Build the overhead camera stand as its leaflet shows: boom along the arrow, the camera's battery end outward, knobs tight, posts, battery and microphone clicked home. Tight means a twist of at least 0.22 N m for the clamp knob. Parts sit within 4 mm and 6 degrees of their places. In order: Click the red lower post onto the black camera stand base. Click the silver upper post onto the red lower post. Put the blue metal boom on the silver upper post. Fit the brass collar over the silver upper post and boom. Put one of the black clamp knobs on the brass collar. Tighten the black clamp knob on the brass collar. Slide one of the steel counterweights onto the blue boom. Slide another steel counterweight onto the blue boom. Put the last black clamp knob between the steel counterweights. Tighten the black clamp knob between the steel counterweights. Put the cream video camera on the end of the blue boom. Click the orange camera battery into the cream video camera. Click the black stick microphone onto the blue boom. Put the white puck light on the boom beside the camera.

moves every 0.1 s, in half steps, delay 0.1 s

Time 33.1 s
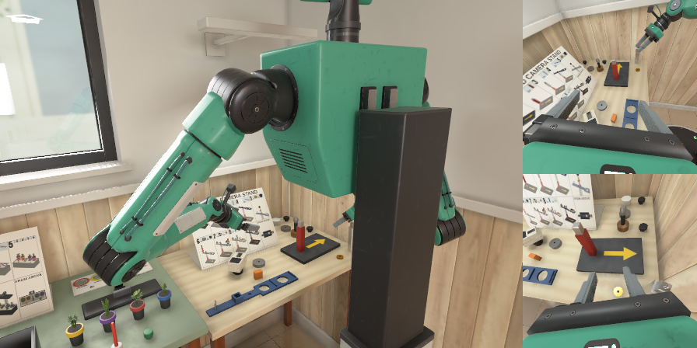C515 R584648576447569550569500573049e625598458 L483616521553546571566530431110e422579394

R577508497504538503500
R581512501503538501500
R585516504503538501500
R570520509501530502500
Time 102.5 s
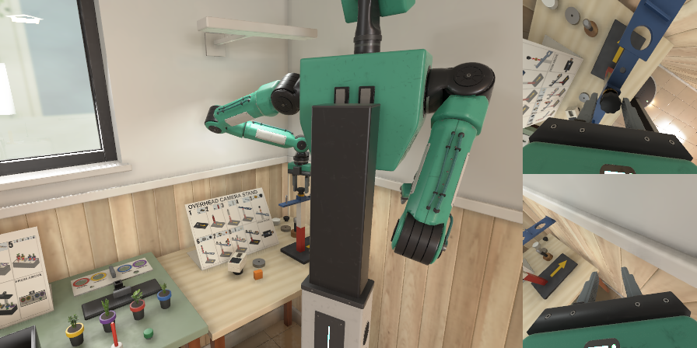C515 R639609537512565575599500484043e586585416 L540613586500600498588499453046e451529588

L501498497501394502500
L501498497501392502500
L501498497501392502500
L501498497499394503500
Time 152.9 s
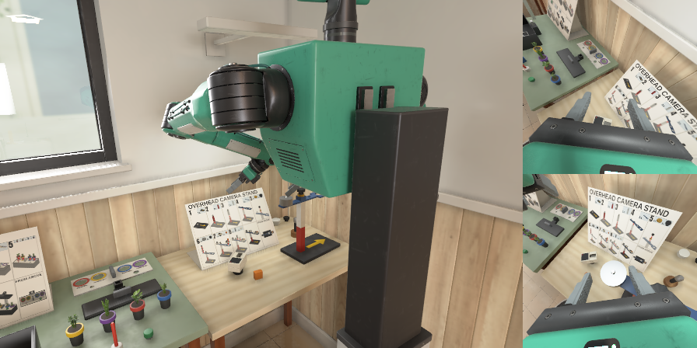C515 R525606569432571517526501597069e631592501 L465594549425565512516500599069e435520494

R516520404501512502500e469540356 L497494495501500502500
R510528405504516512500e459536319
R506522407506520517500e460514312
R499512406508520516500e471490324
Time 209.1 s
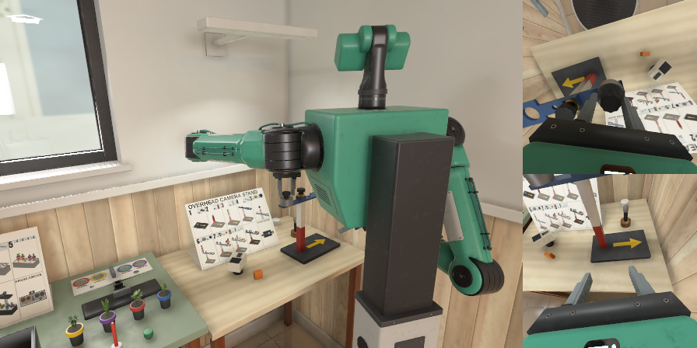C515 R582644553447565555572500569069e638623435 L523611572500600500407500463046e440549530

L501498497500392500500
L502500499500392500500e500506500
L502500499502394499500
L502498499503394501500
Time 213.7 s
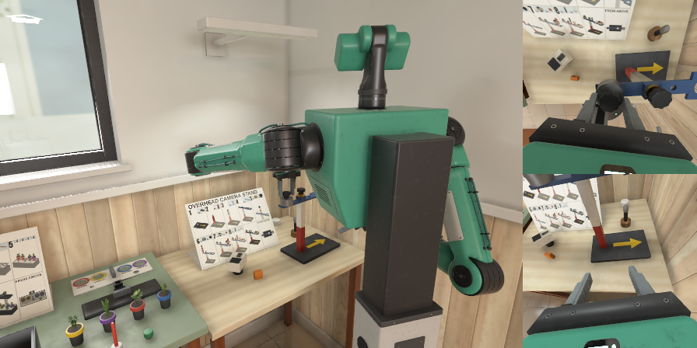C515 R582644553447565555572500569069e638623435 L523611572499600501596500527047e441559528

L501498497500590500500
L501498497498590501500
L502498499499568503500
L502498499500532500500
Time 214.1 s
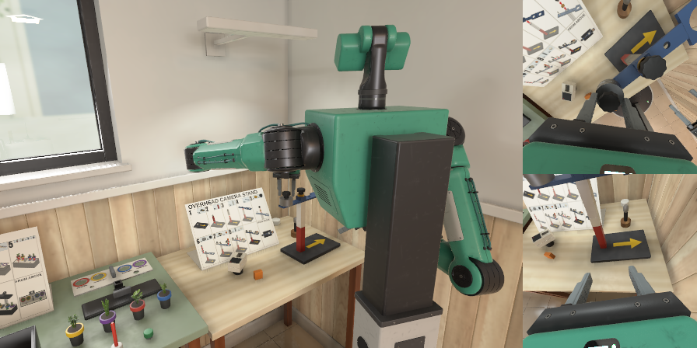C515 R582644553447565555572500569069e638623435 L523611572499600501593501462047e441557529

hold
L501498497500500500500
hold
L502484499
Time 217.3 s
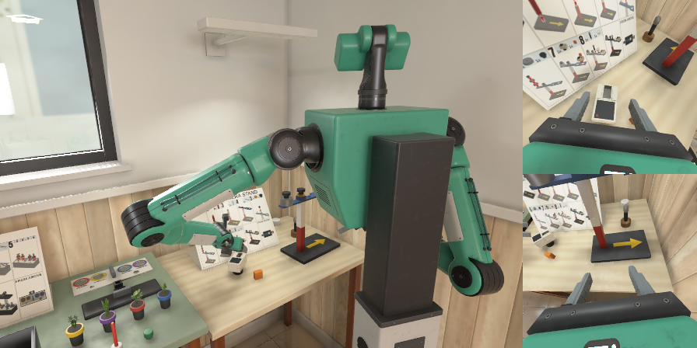C515 R582644553447565555572500569069e638623436 L468662547522565573596500471074e424580433

hold
hold
hold
hold
L505522509
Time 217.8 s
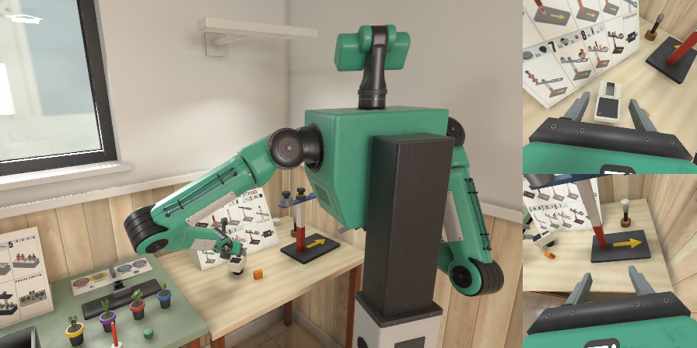C515 R582644553447565555572500569069e638623436 L467665546522564573596500472074e425582432

L507546519e529554508
L510556524e538566508
L508552521e534558510
L507536514e522540509
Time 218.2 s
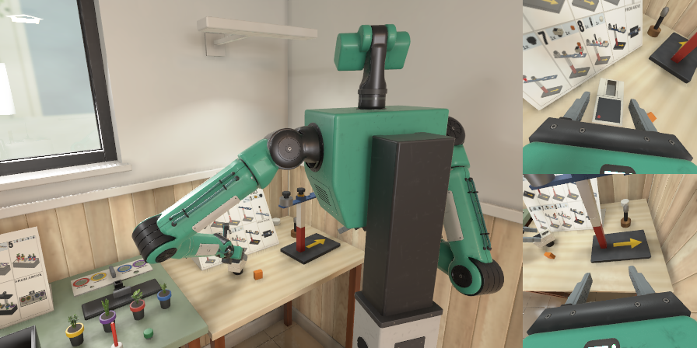C515 R582644553447565555572500569069e638623436 L468673550522564573596500472074e430591433

L505520509e514522506
L502508504e506510504
Le503502501
hold
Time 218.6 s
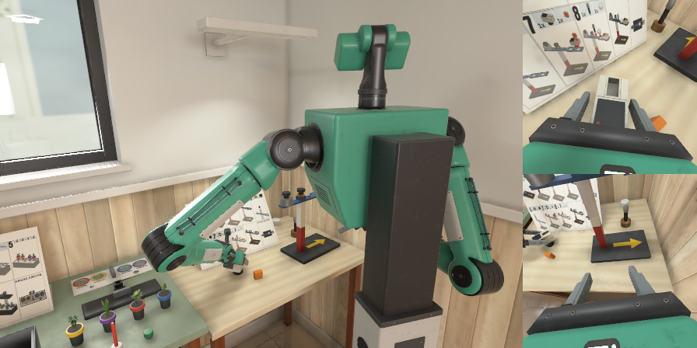C515 R582644553447565555572500569069e638623436 L469679553522564573596500471074e434597435

L504498498502498499460
L504498498502498499460
L502498499500500500460
L500498500500500500460
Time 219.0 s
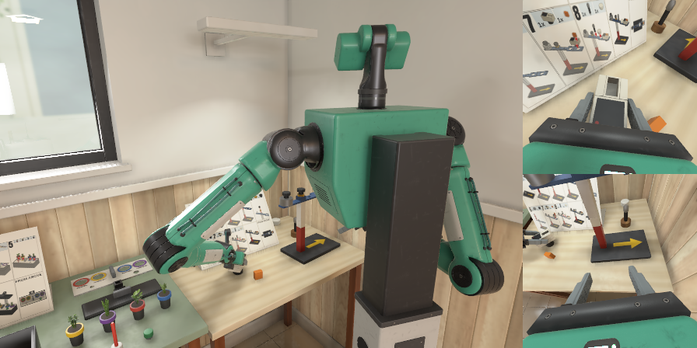C515 R582644553447565555572500569069e638623436 L469679552521564574596500472054e435598434

L502498499501500502490
L503496496501500502490
L501498497500500500490
hold
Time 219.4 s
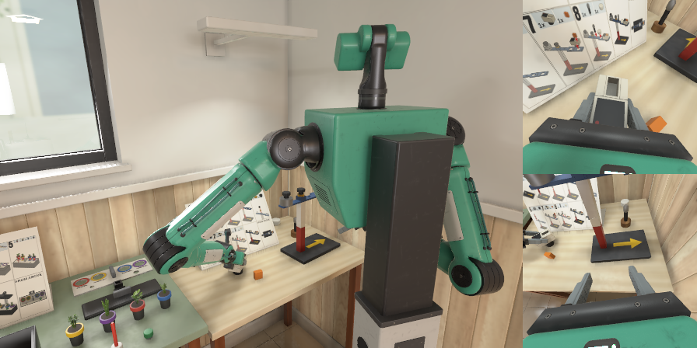C515 R582644553447565555572500569069e638623436 L469679552521564574596500472054e435598434

hold
hold
hold
hold
L510472502501502502500
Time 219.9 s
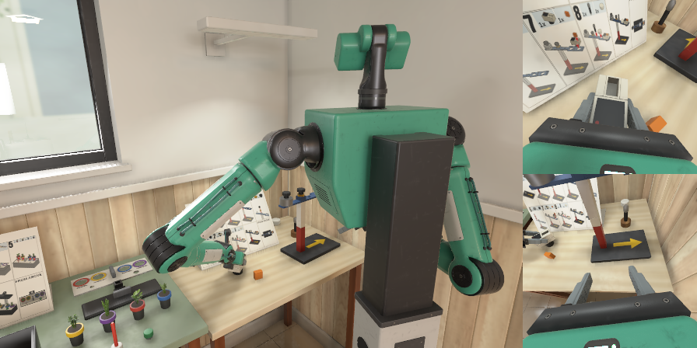C515 R582644553447565555572500569069e638623436 L469679552522564574596500472054e434598434

L520444508500506500500e494490492
L532424527500512500500
L541416546500518500500
L543412559500520500500
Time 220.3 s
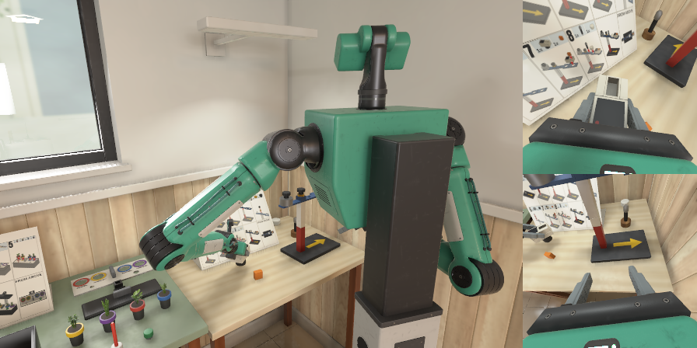C515 R582644553447565555572500569069e638623436 L475665558527564572593500464054e431594438

L543416561500520500500
L543418561500522500500
L544418560500522500500
L545418562500522500500
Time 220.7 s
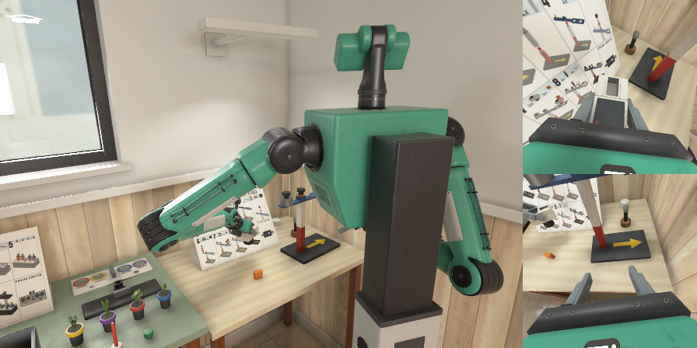C515 R582644553447565555572500569069e638623436 L484648572538565566587500450054e425590453

L547420561500522500500
L551420560500520500500
L556422557500518500500
L561422554502518499500
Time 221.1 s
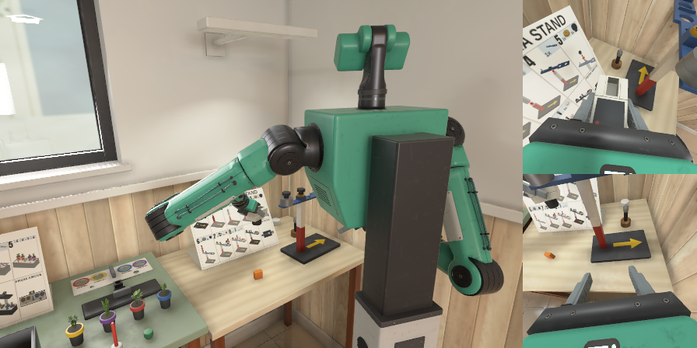C515 R582644553447565555572500569069e638623436 L493634584547565560579500439054e426591465

L567424551502516499500
L571428547502514499500
L575430542500514500500
L580432538500512500500
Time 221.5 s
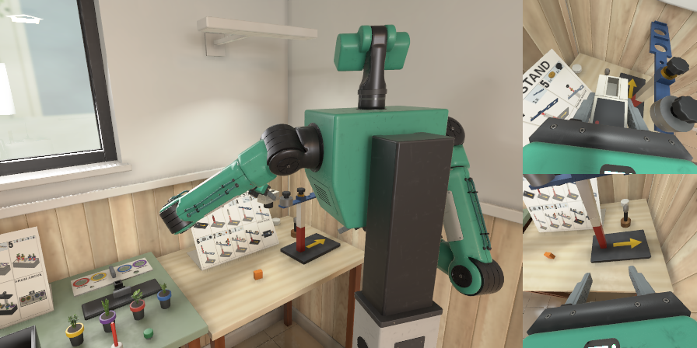C515 R582644553447565555572500569069e638623435 L507618595554565554571500430054e431594482

L585436535502508499500
L591440530502506499500
L594442526500506500500
L597448523500506500500
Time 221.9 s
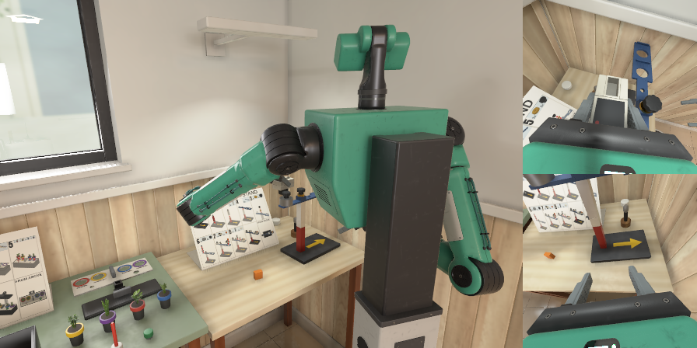C515 R582644553447565555572500569069e638623435 L528604603558565550566500425054e442595505

L599452519
L600458516502502499500
L603464513500504500500e553482574
L606472506e555480568
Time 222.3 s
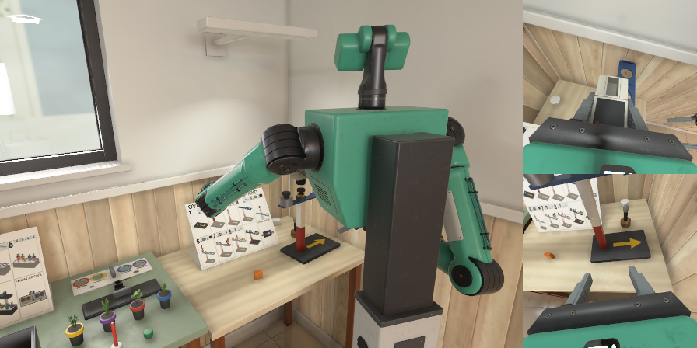C515 R582644553447565555572500569069e638623435 L550596607559565548563500423054e454594521

L608480501502502499500e564492559
L607498495502502499500
L605512489
L604524483500502500500
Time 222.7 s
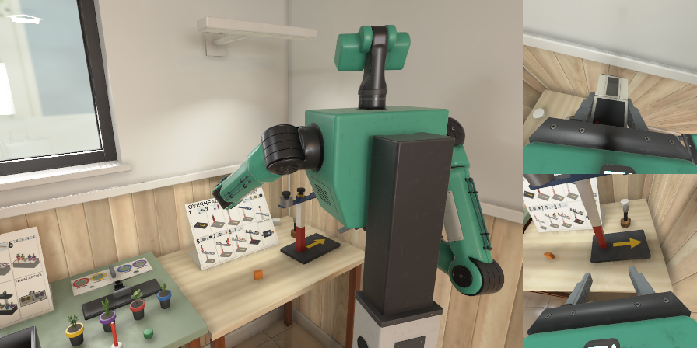C515 R582644553447565555572500569069e638623435 L574595606559565548562500422054e469594532

L597530480
L574528482
L547526487
L522516491
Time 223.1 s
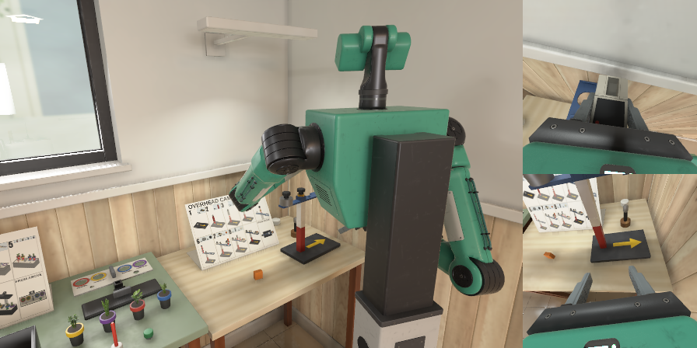C515 R582644553447565555572500569069e638623435 L589601604560565547562500421054e479598534

hold
hold
hold
hold
hold
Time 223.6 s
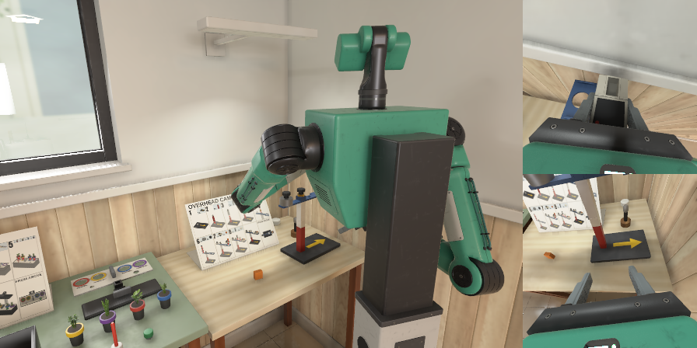C515 R582644553447565555572500569069e638623435 L591603603560565547562500421054e481599534

hold
L498496496
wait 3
L492496520
L483498547
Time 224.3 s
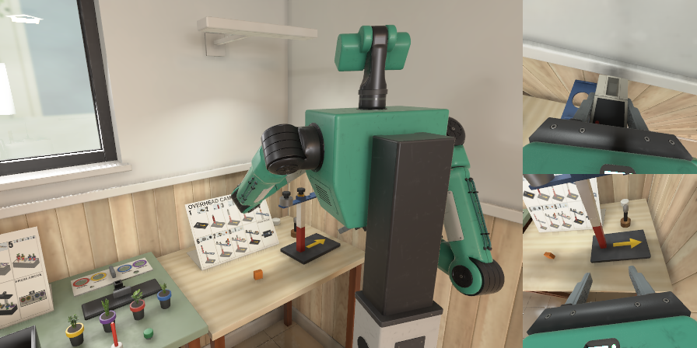C515 R582644553447565555572500569069e638623435 L591603603560565547562500421054e481599534

L476500568501502497500
L475506571
L480512553502500499500
L488516529
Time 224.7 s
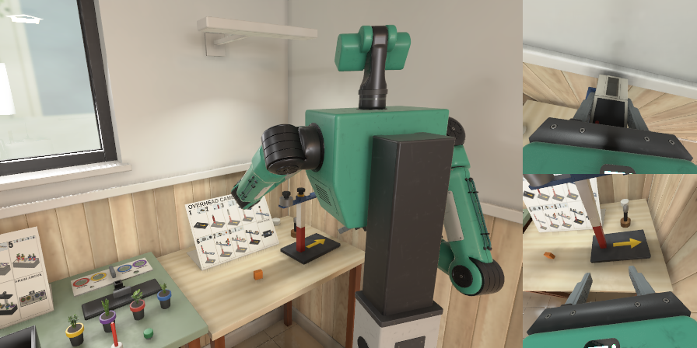C515 R582644553447565555572500569069e638623435 L587604616561564546561499421054e481596537

L496512509
hold
hold
hold
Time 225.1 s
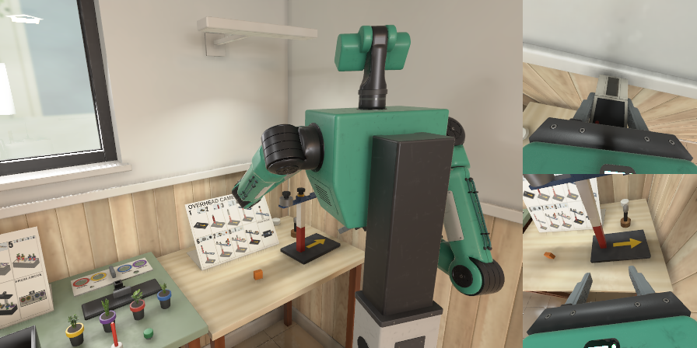C515 R582644553447565555572500569069e638623435 L585606620561564547561500421054e482596537

L499498498
L498502496
L498506496
L498508496
L499508498
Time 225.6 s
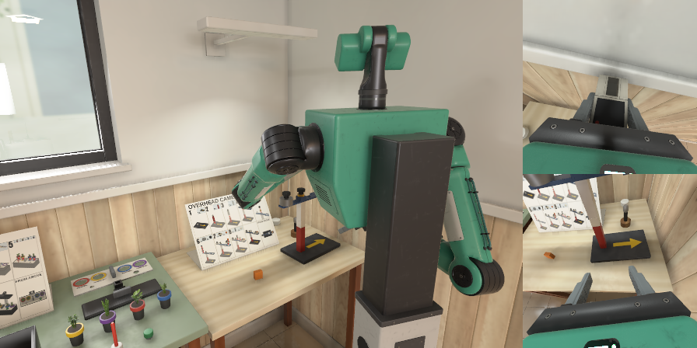C515 R582644553447565555572500569069e638623435 L585608620561564547561500421054e482596537

L501508497
L501506497
L501506497
L498508496
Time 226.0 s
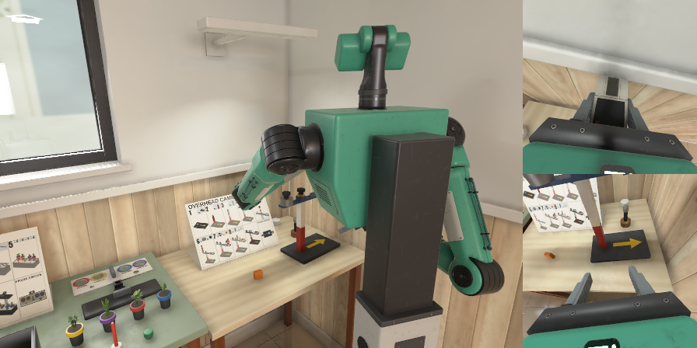C515 R582644553447565555572500569069e638623435 L585610620561564547561500421054e482597536

L500508496
L501508497
L501506497
L498506496
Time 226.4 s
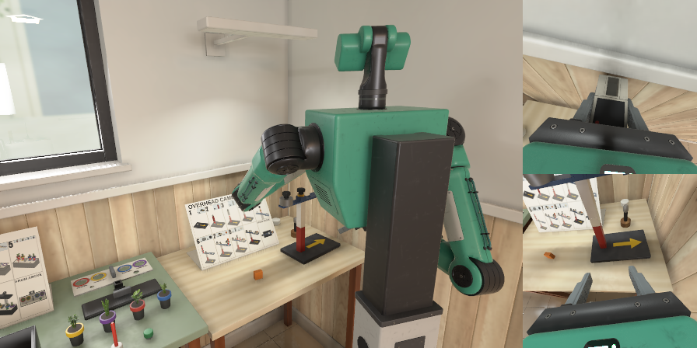C515 R582644553447565555572500569069e638623435 L585613620561564547561500421054e482598535

L498506496
L501508497
L501506497
L499506498
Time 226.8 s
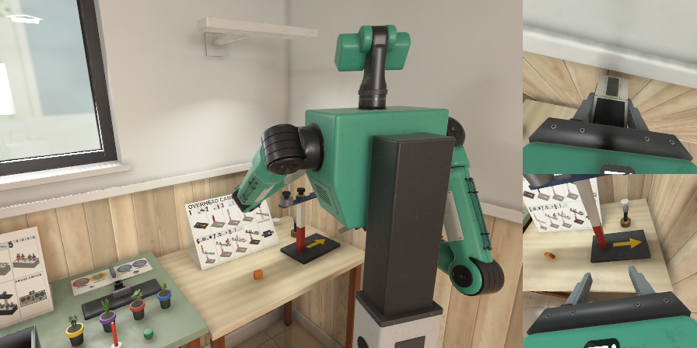C515 R582644553447565555572500569069e638623435 L585615620561564547561500421054e482599535

L499506498
L498508496
L500508496
L499506498
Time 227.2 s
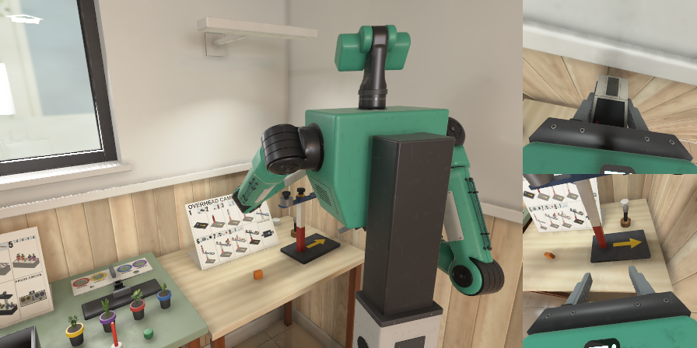C515 R582644553447565555572500569069e638623435 L585617620561564547561500421054e482600534

L499510498
L499496498
hold
hold
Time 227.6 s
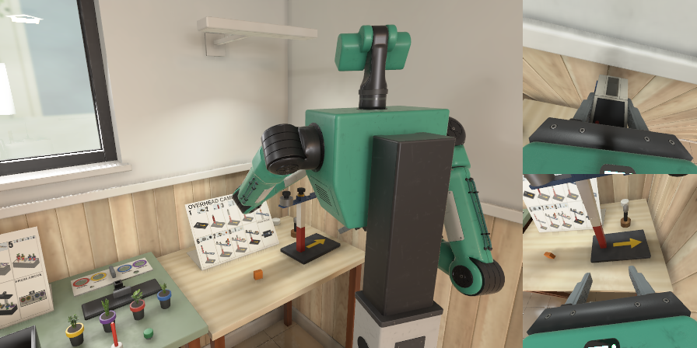C515 R582644553447565555572500569069e638623435 L585617620561564547561500421054e482600534

hold
hold
hold
L501498497500500500511
hold
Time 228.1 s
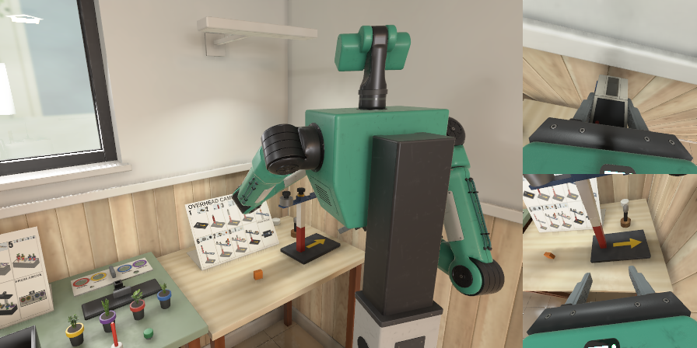C515 R582644553447565555572500569069e638623435 L585617620561564547561500421054e482600534

hold
hold
L495488494
L486464487
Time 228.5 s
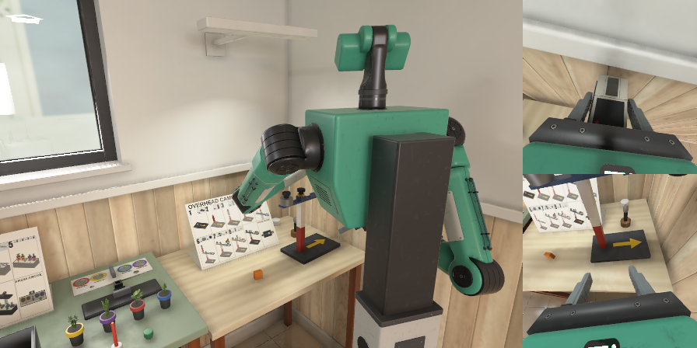C515 R582644553447565555572500569069e638623435 L585617620561564547561500421065e482600534

L473442478
L457430468502500499500
L438436458503502496500
L422450452504504494500
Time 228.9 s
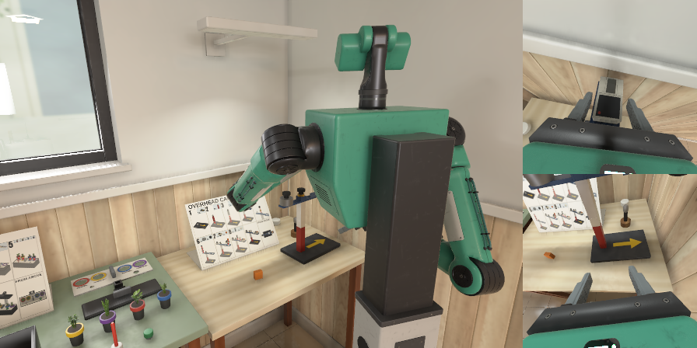C515 R582644553447565555572501569069e638623435 L580607616561563548561500421065e476597533

L413466448504506494474
L410478447505506493500
L412484446505506493500
L411490444505506493500
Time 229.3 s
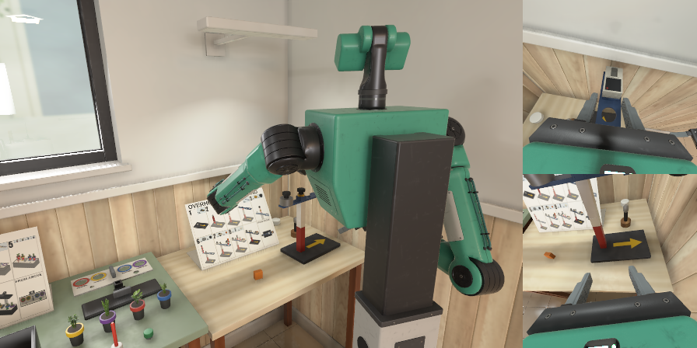C515 R582644553447565555572500569069e638623435 L559598605566558548559500419039e453596519

L412492442506506490500
L416496437508506489500
L419500434509506487500
L423502432509506487500
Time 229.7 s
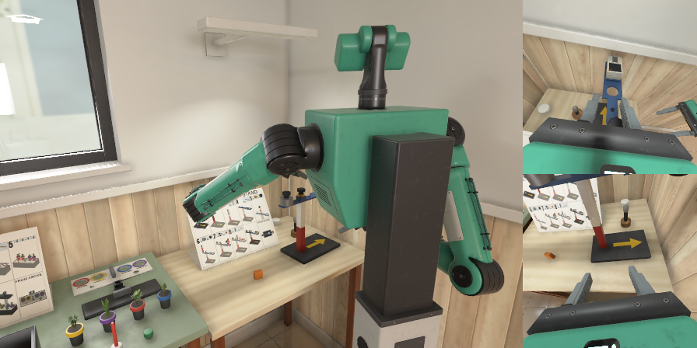C515 R582644553447565555572500570069e638623435 L540597592572551548555500417039e437595497

L425506428509506487500
L431512425509504487500
L433522426507504487500
L439536428504506491500
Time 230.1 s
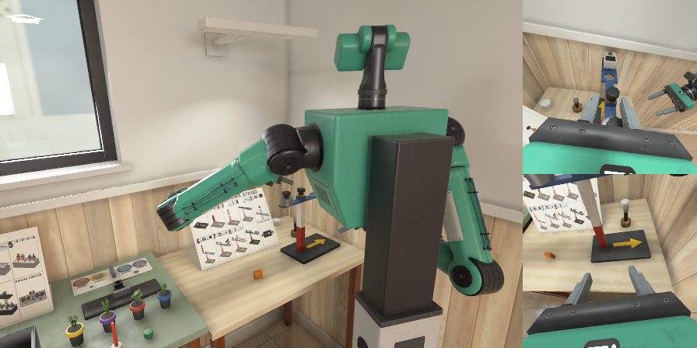C515 R582644553447565555572500570069e638623436 L525599579577541549553500415039e427591478

L443550432503506496500
L448562437500504500500
L452572441497504504500
L454578445496506509500
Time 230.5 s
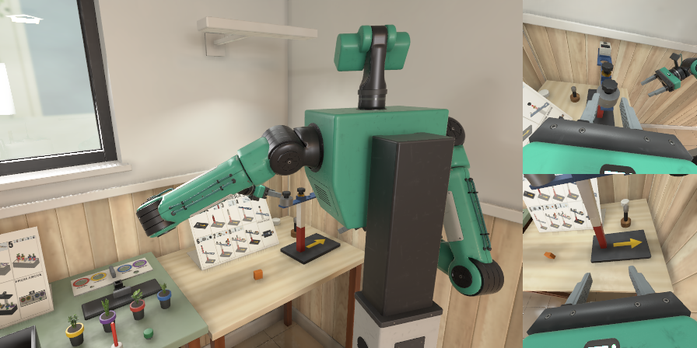C515 R582644553447565555572500569069e638623436 L510611563580537547550500414039e422583453

L458582448495506512500
L461588450493506513500
L462590452492506515500
L463592454490504516500
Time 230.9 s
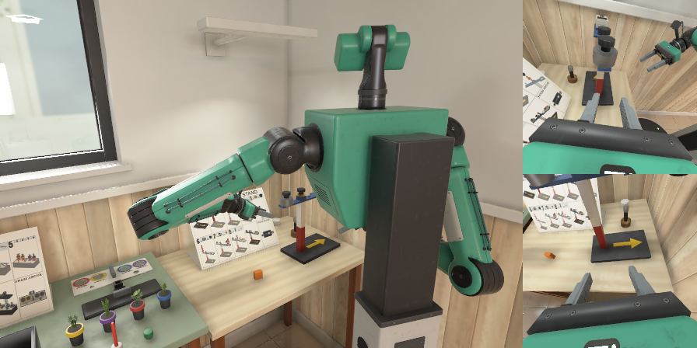C515 R582644553447565555572500569069e638623436 L501627553579544542547500412039e421581447

L464592456490504516500
L466594455491506518500
L466594455491506518500
L467592456492504515500
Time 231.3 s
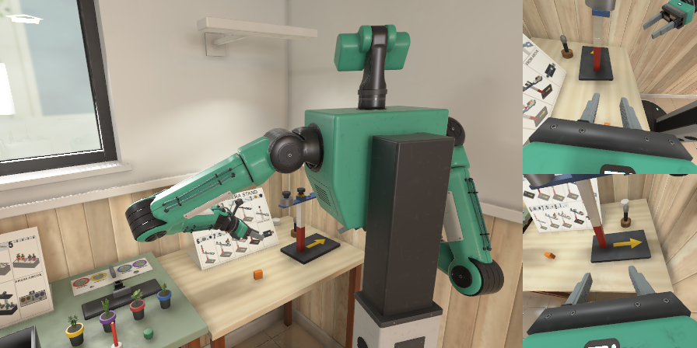C515 R582644553447565555572500569069e638623436 L492651542574558535543500410039e422581443

L473584464494502514500
L486568478497502511500
L497544490496502506500
L503520496
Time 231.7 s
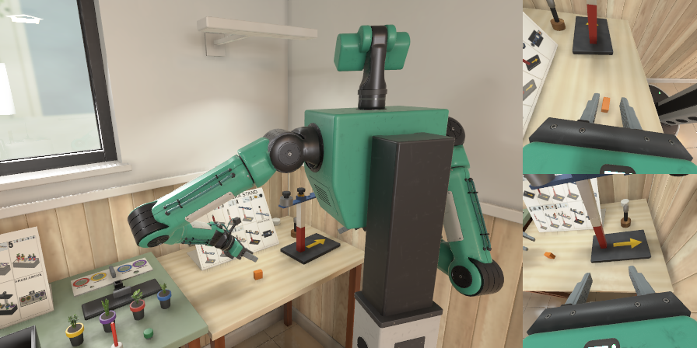C515 R582644553447565555572500569069e638623436 L487666536570564532542500409039e424584442

hold
hold
hold
hold
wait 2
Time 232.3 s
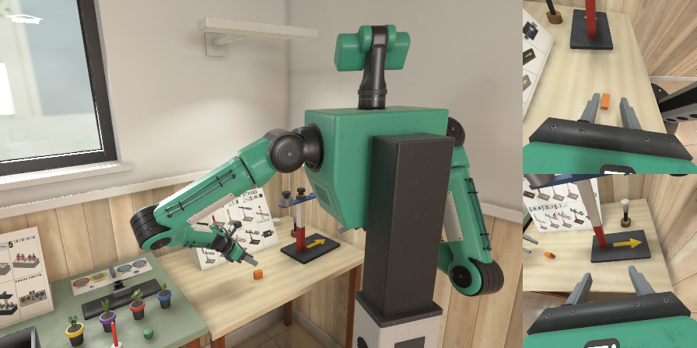C515 R582644553447565555572500569069e638623436 L487669536569566531541499409039e424586442

L504498500
hold
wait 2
L507524505
L515550512503498501500
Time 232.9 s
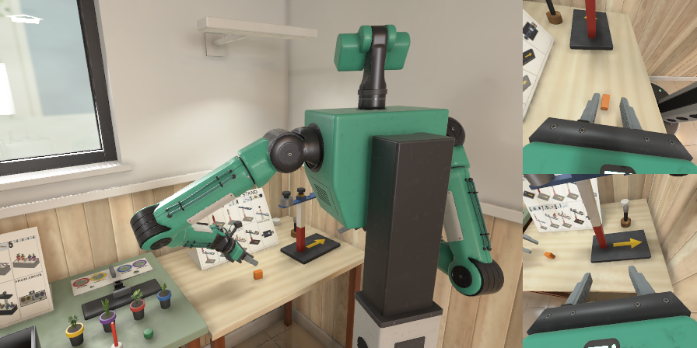C515 R582644553447565555572500569069e638623436 L487670536569566531541499409039e425588443

L522560513
L523554511
L517538507
L511522503
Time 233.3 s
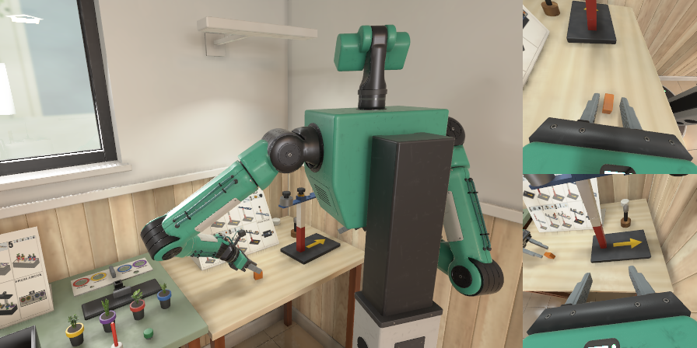C515 R582644553447565555572500569069e638623436 L491681539569565532542500409039e430596445

L505510502
hold
hold
L502498499500500500461
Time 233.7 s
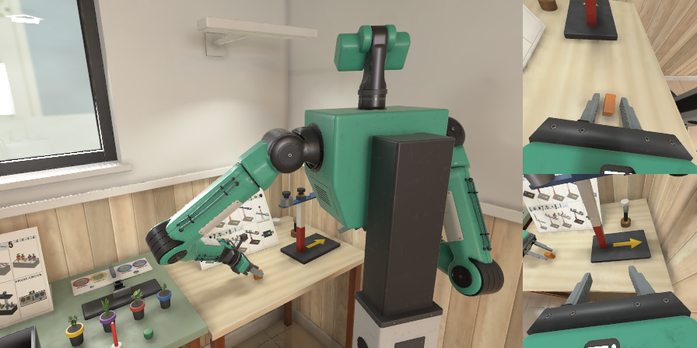C515 R582644553447565555572500569069e638623436 L492684540569565532542500409039e432599446

hold
hold
hold
hold
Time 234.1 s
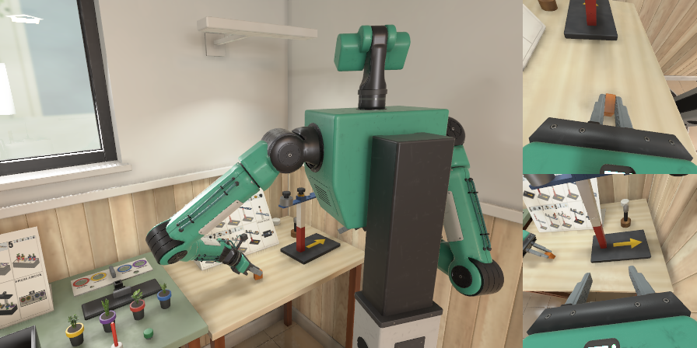C515 R582644553447565555572500569069e638623436 L492684540569565532542500409018e432599446

hold
L508472503
L517442507
L533422512501498502500
L548414516
